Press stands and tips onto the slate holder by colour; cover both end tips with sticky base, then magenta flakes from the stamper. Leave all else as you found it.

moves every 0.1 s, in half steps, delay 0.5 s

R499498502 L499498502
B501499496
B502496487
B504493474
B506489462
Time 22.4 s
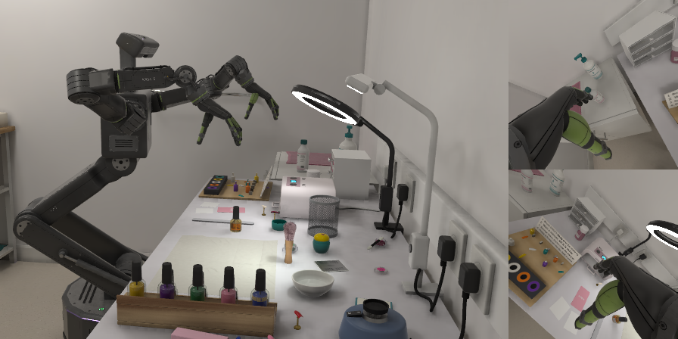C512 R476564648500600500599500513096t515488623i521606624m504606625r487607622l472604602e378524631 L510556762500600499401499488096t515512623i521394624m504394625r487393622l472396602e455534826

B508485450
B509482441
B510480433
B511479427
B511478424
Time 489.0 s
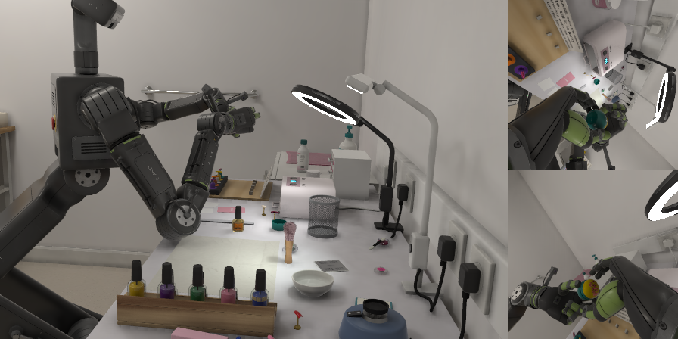C512 R490546656487523596594473519061t515509624i524585625m507584625r490540566l479539560e457599556 L489547660519474405470407519034t516479624i524430626m507430625r490457556l478458551e402555735

Rt500504500i500495500m500495500
R502500501500500500500t500499500i500495500m500495500
Ri500495500m500495500e511492487
Ri500495500m500495500e518484477
Ri500495500m500495500e519480474
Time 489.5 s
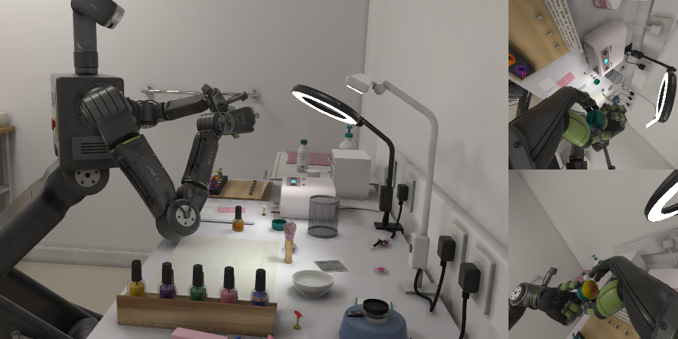C512 R490546656487524596594473519047t515516624i524578625m507578625r490540566l479539560e457599556 L489547660519474405470407519034t515479624i524430626m507430625r490457556l478458551e401555735

Ri500498500m500495500
Ri499501500m500495500
R496498498t500502500i499499500m500499500
Rt501506500i499496499m500499499r500500499l500500499
Rt501507499m500498498r500500497l500500498
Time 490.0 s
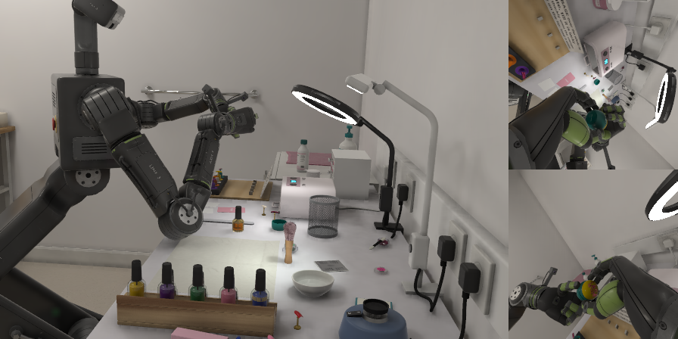C512 R491547656487524596594473519038t515516624i524570625m507569625r490540566l479539560e459597553 L489547661520474405470406519034t514479624i524430626m507430625r490457556l478458551e401555736

Rt501515498i499492498m499493497l500500497 Lt504469490m499515494
Rt501516497r500500497 Lt504472492i498513496m499514495
Ri499491498m500493498r500500497l501501498 Lt502487497i499506498m500506498
Rm500493498r500500497l501501498 Lt500501500i500499500m501500500
Ri499490498r500500497l501501498 Lt499503500i500497500m501497500
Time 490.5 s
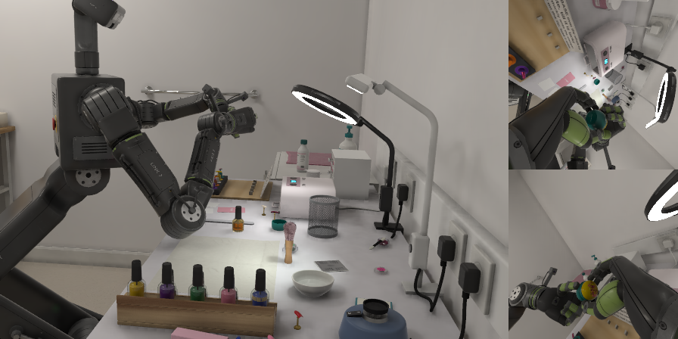C512 R491547656487524596594473519037t515516624i523569626m507566626r490540566l479539560e460596551 L489547660519474405470407519034t514479624i524430626m507430625r490457556l478458551e401555736

Rr500500497l500500498 Lt500504500i500496500m500496500
Ri499491498l500500498 Lt500510500i500487500m500488500r500501502l500501501
Rr500501497l500500498 Lt501509500i500489500r500502506l500500503
Lt501505500i500493500m500493500r500501504l500501504
Rl500501498 Lr500503504l501503504
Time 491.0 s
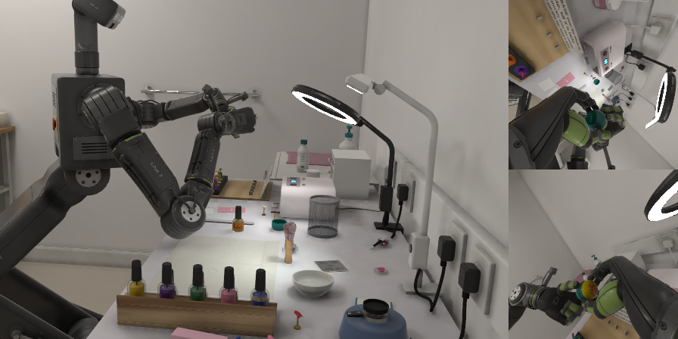C512 R491547656487524596594473519033t515519624i523568625m506565625r490540562l479540556e460596551 L489547660519474405470407519035t514480624i524430625m506430625r490457556l478458551e401555735

Lr500502504l501502505
Rr499501499
Lt500499500
Lr500500502l500500502
Rr500502499 Ll500500501
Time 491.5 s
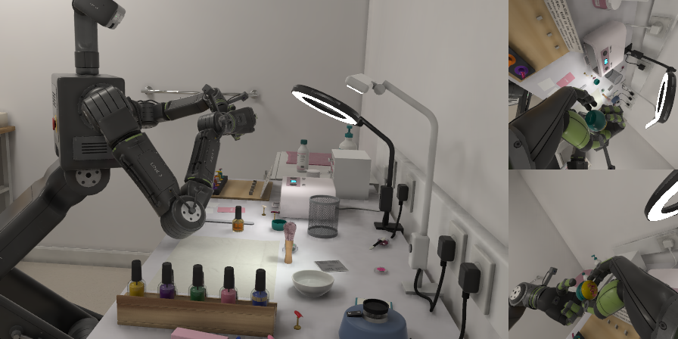C512 R491547656487524596594473519032t515519624i524567626m506565625r490541557l479540552e460596551 L489547660519474405470407519058t514490624i524417625m507417625r490458560l478459554e401555735

hold
Lr500499501
L497502512
L493506528
L490510548
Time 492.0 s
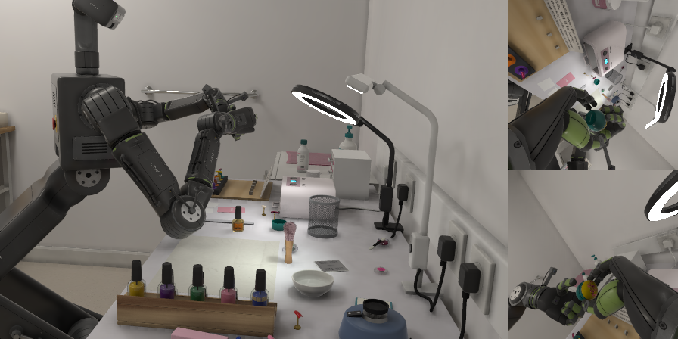C512 R491547656487524596594473519032t515519624i524567626m506565625r490542556l478541551e460596551 L489547660519474405470407519057t515489624i524417625m507417625r490460564l479461559e401555735

L488512561
R505504485495500502500 L489512568
R517514466487500505500 L490514566
R527526444479498507500 L492512554
R536536431471498510500 L492508539
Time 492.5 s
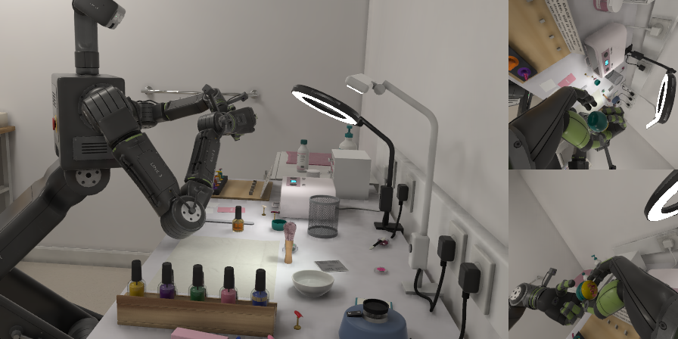C512 R491547656487524596594473519032t515519624i524567626m506565625r490543555l478541551e460596551 L489548663520474405470407519057t515489624i524417625m507417625r490460566l479461560e400556736

R540540422468498511500 L496504522
R541540420467498513500
R539540421465498512500 L497498501
R540540422466498510500
R540542422465496512500
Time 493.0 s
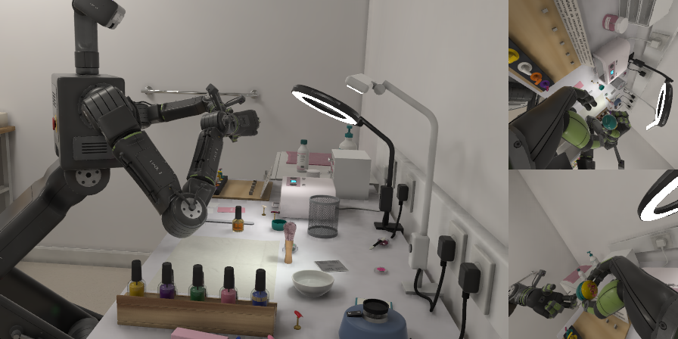C512 R494550650486532594595478522032t515519624i524567626m506565625r490543555l478541551e462591543 L486552680519474405470407519057t515489624i524417625m507417625r490460566l479461560e394557738

R539540421467496513500
R533534423469504509500m500494498
R527530426471514506500
R523526431472520502500
R520522432473522500500
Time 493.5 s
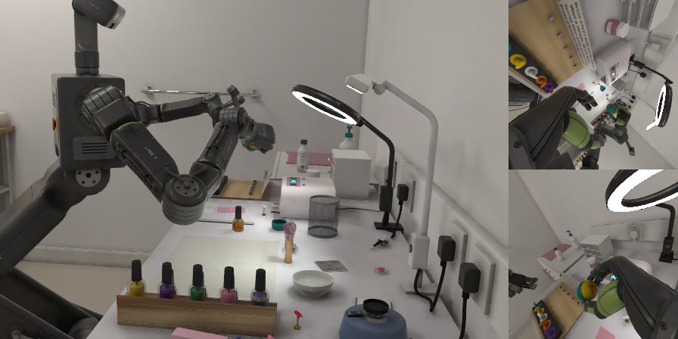C512 R505563629479557580596496528032t515519624i524567626m506565625r490543555l478541551e464575522 L486553683519474405470407519057t515489624i524417625m507417625r490460566l479461560e393557738

R520520432473524500500
R521522430472526502500
R519522429472524502500
R519522429473524500500
R519522429473524500500
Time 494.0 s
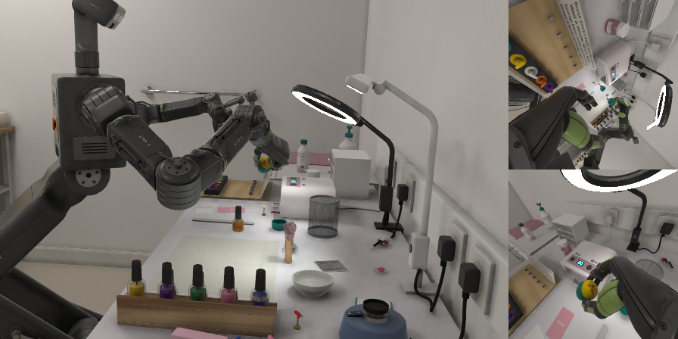C512 R514573608479575563597511520032t515519624i524567626m506565625r490543555l478541551e462564512 L486553683519474405470407519057t515489624i524417625m507417625r490460566l479461560e393557738

R521522430473524500500
R521520430473524500500
R520520432473524500500
R525520434472524502500
R531520437472524502500
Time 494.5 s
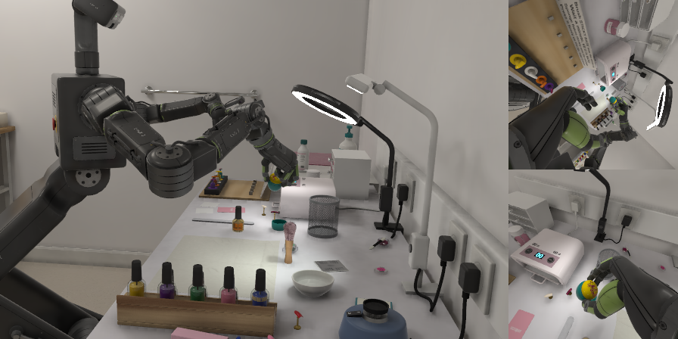C512 R520580588490588546599514494032t515519624i524567626m506565625r490543555l478541551e459557506 L486553683519474405470407519057t515489624i524417625m507417625r490460566l479461560e393557738

R541518438475526501500t501515497i499490497
R550518438478528500500t501517497
R559514442479528498500t501519496i498489497m500493498
R566512447481528497500t502522495i498488496m500492497
R552518461485520499500
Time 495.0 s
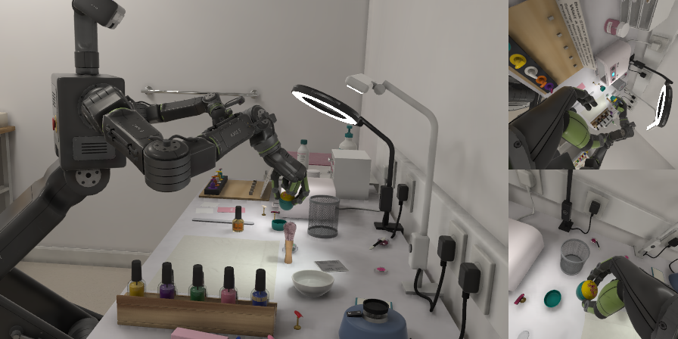C512 R526587569497597524595511469032t515519624i524567626m506565625r490543555l478541551e459554504 L486552683519474405470407519057t515489624i524417625m507417625r490460566l479461560e393557738

R528526478489512499500
R511522492t503521496
Rt503515498i499491498m500495499
hold
Rt503515497
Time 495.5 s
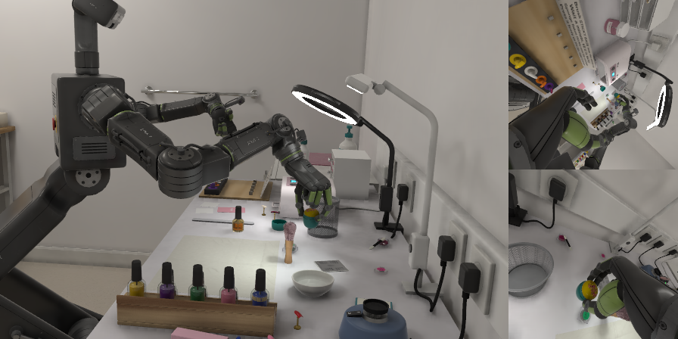C512 R541592552500600505584503445032t513519624i524567625m506565625r490543555l478541551e465559512 L486553683519474405470407519057t515489624i524417625m507417625r490460566l479461560e393557738

hold
hold
hold
hold
hold
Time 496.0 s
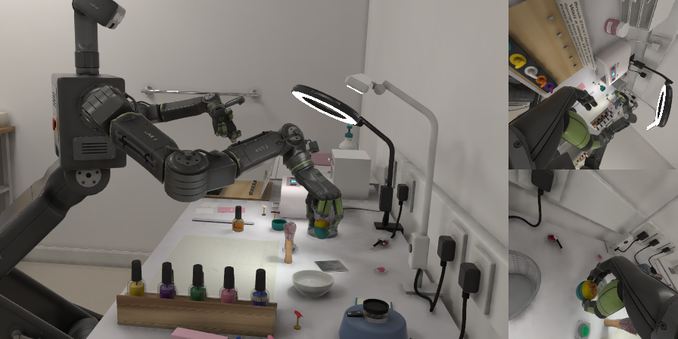C512 R545597549500600500581500441032t514519624i524567625m507565626r490543555l478541551e467561515 L486552683519474405470407519057t515489624i524417625m507417625r490460566l479461560e393557738

hold
hold
R498510499498500499500
R498524499496500500500
R496532498495500502500
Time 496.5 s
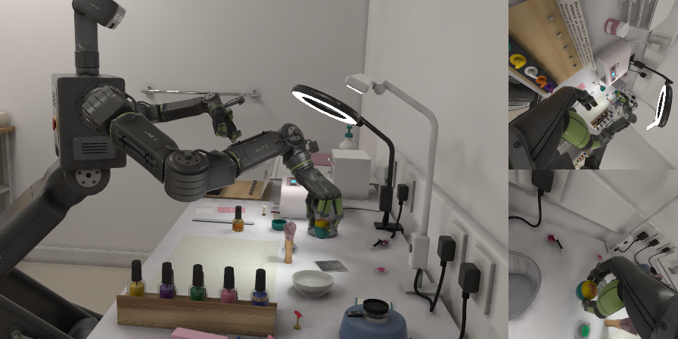C512 R545597549500600500581500441032t515519624i524567626m507565626r490543555l478541551e467561515 L486553683519474405470407519057t515489624i524417625m507417625r490460566l479461560e393557738

R497530496
R496524498497500501500e500502500
R497516501
hold
hold
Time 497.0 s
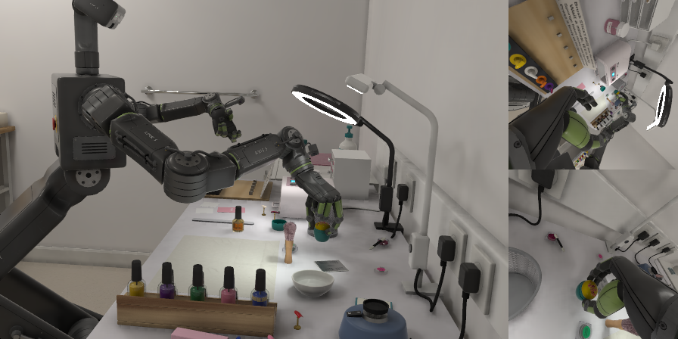C512 R545598549500600499581499441032t515519624i524567626m507565626r490543555l478541551e466562515 L486553683519474405470407519057t515489624i524417625m507417625r490460566l479461560e393557738

hold
Rt501508499i499495499m500497499
Rt501500500i500499500m500499500
Rt500498500i500502500m500502500
Rt500496500i500504500m500505500
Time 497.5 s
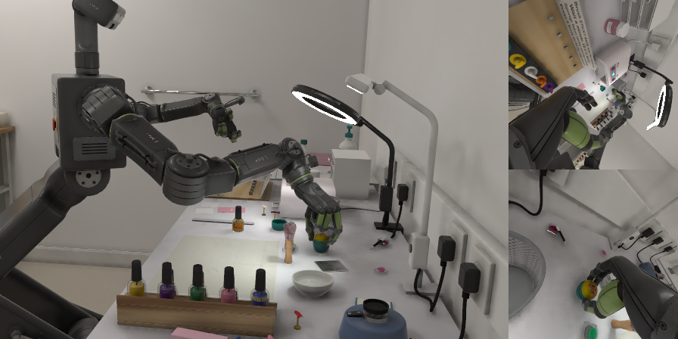C512 R545605548499600496581499441032t515519624i524567626m507565626r490543555l478541551e466563515 L486553683519474405470407519057t515489624i524417625m507417625r490460566l479461560e393557738

Rt500491499i500513499m500517499r500499502l500499502
Rt500488499i500516499m500518499r500496503l501497503
Rt500494500i499512500m500513499r500499505l500498505
Rt500500501i499505500m499505500r500499503
Rr500500507l500500502
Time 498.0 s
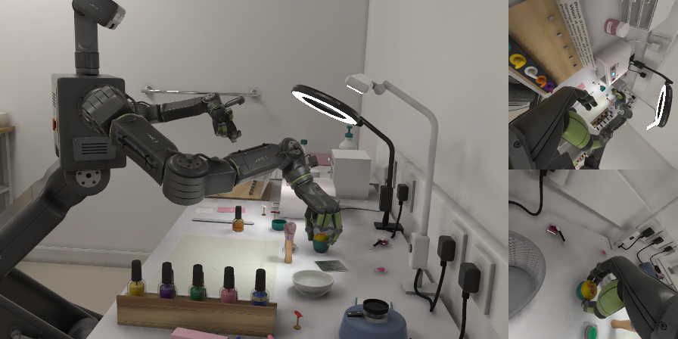C512 R545605548499600496581499441034t515518624i524568626m507565626r490543555l478541551e466563515 L486553683519474405470407519057t515489624i524417625m507417625r490460566l479461560e393557738

Ri500499500r500499505l501500502
R498486499r500500505
R498466499r500500502l501500502
R496446503l500500502
R493434505
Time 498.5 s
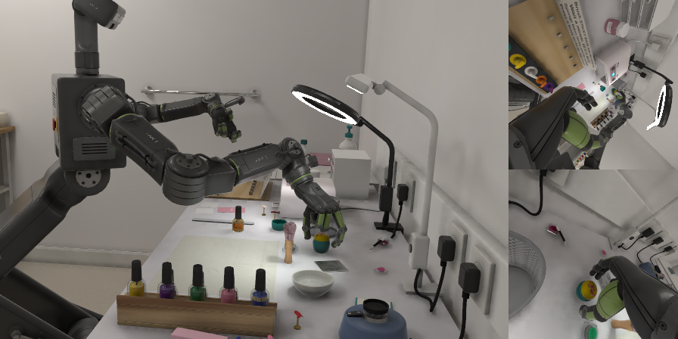C512 R545605548499600496581499441062t515507624i524584625m507584625r490541560l478539555e466563515 L486553683519474405470407519057t515489624i524417625m507417625r490460566l479461560e393557738

R480438515504494500500
R461456530513486500500l500500501
R445472540518478500500
R439480544521476499500
R444484542520478501500
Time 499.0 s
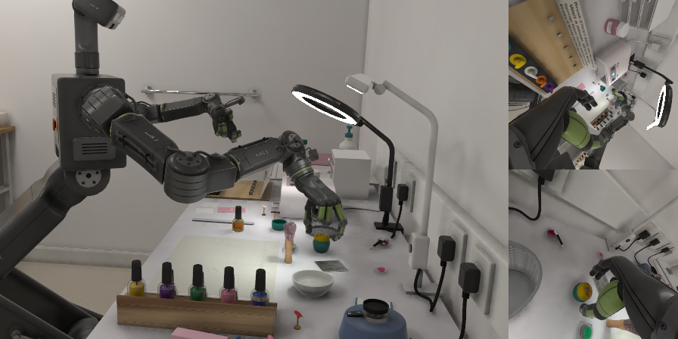C512 R545599548499600496581499441059t515510625i524583625m506584625r490540566l479539558e467562515 L486553683519474405470407519057t515489624i524417625m507417625r490460566l479461560e393557738

R454488535517482502500
R471492524511490501500
R486496511
hold
hold
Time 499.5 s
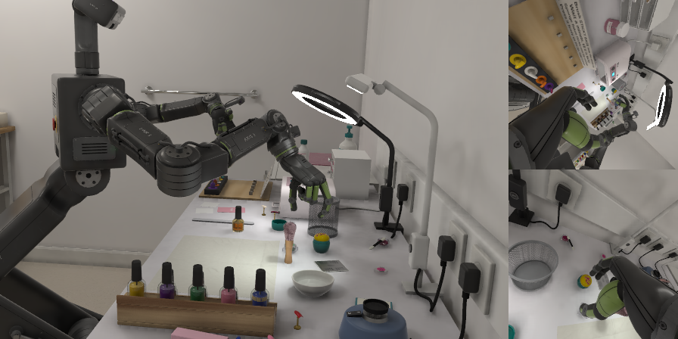C512 R535589556500600508588504453059t515510625i524583625m506584625r490540566l478539560e462557508 L486552683519474405470407519057t515489624i524417625m507417625r490460566l479461560e393557738

hold
hold
hold
hold
hold
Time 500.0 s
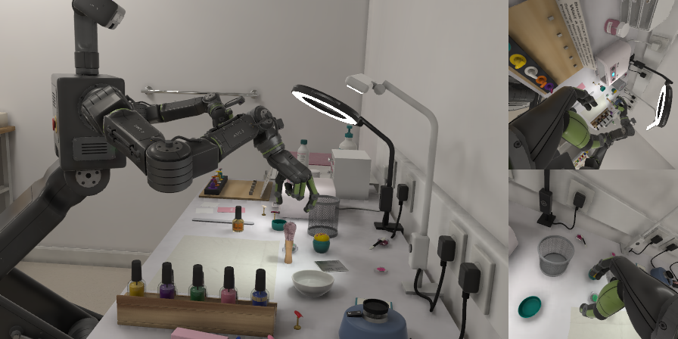C512 R528588562498599516592508461059t515510625i524583625m506584625r490540566l478539560e459554505 L486553683519474405470407519057t515489624i524417625m507417625r490460566l479461560e393557738

hold
hold
hold
hold
hold
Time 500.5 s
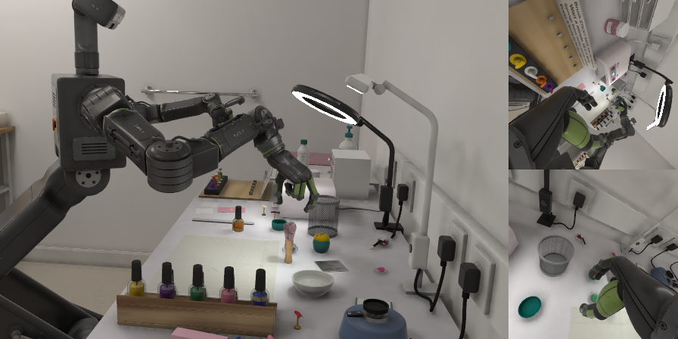C512 R528588562498599516592508461059t515510625i524583625m506584625r490540566l478539560e459554505 L486553683519474405470407519057t515489624i524417625m507417625r490460566l479461560e393557738

hold
hold
hold
hold
hold
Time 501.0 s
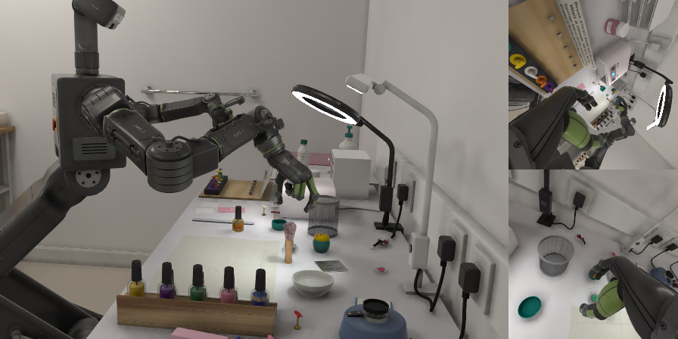C512 R528588562498599516592508461059t515510625i524583625m506584625r490540566l478539560e459554505 L486553683519474405470407519057t515489624i524417625m507417625r490460566l479461560e393557738

hold
hold
hold
hold
hold
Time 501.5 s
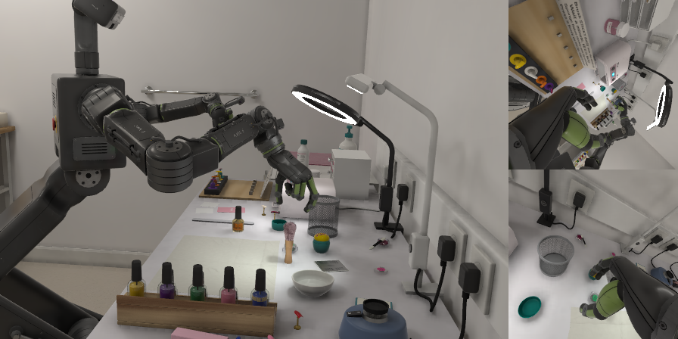C512 R528588562498599516592508461059t515510625i524583625m506584625r490540566l478539560e459554505 L486553683519474405470407519057t515489624i524417625m507417625r490460566l479461560e393557738

done
